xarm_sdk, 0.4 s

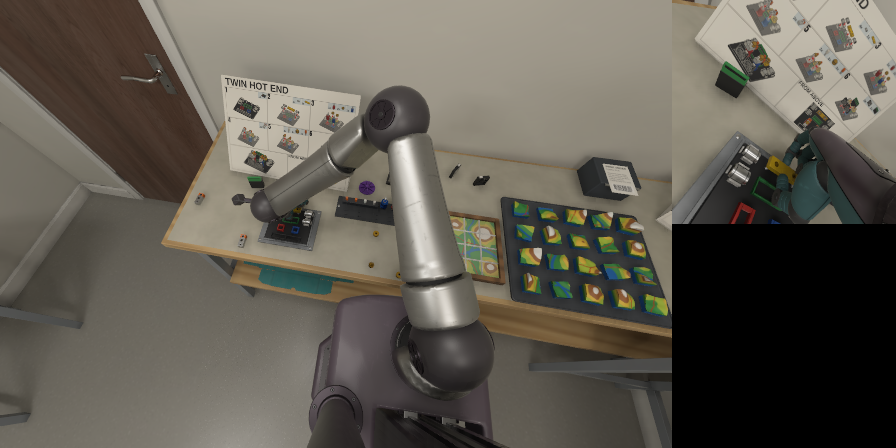R 432 358 31, 0 -8 -100, 100 -7 0, 5, tips 17 32 107, 19 59 108, 7 45 63, -10 43 56, -22 42 51. Base. Camera 6 165 790, 46 6 -88, 14 -99 0
arm.set_servo_cartesian([432.3, 357.9, 30.7, 179.7, 4.9, 86.1])
arm.set_gripper_position(42)
arm.move_thumb(17.1, 32.5, 106.5)
arm.move_index(18.6, 59.2, 107.9)
arm.move_middle(6.5, 45.3, 62.6)
arm.move_ring(-9.8, 43.0, 55.6)
arm.move_little(-22.0, 41.9, 50.8)
base.move(0.0, 0.0, 0.0)

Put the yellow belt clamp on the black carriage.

arm.set_servo_cartesian([431.8, 357.6, 20.9, 179.7, 4.9, 86.2])
arm.set_gripper_position(0)
arm.move_thumb(16.9, 38.4, 103.5)
arm.move_index(19.7, 50.5, 103.0)
arm.move_middle(6.5, 44.9, 62.8)
arm.move_ring(-10.0, 42.8, 55.6)
arm.move_little(-21.7, 42.0, 50.9)
